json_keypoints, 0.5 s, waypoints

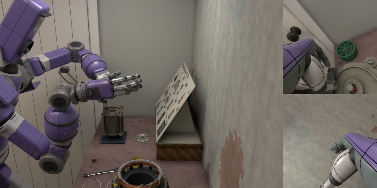R 545 -237 489, 83 53 18, 52 -85 10, 96, tips 15 -12 123, 21 106 124, 4 106 125, -13 107 122. L 437 276 165, 0 0 -100, 18 -98 0, 6, tips 17 -32 107, 18 -62 108, 6 -44 74, -10 -40 66. Base. Camera 525 -1099 747, 7 93 -35, 100 -8 0
{"right": {"points": [445.1, -300.4, 468.4, 514.9, -187.9, 483.8, 574.9, -286.5, 495.0], "thumb": [15.0, -12.1, 123.1], "index": [21.1, 105.7, 124.2], "middle": [4.0, 106.3, 125.3], "ring": [-12.5, 106.7, 121.6]}, "left": {"points": [436.4, 276.2, 284.8, 438.8, 263.3, 164.8, 434.3, 288.8, 164.7], "thumb": [17.3, -31.9, 106.8], "index": [18.1, -61.7, 108.3], "middle": [6.1, -43.8, 74.2], "ring": [-9.9, -40.4, 65.9]}, "base": [0.0, 0.0, 0.000]}

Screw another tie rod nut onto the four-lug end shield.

{"right": {"points": [445.0, -300.6, 467.9, 514.7, -188.1, 483.4, 574.8, -286.7, 494.9], "thumb": [14.9, -12.0, 123.1]}, "left": {"points": [436.3, 276.0, 281.4, 438.3, 264.8, 161.4, 435.0, 287.2, 161.4], "thumb": [17.8, -33.9, 105.3], "index": [18.7, -55.6, 106.8], "middle": [6.1, -43.9, 74.4]}}
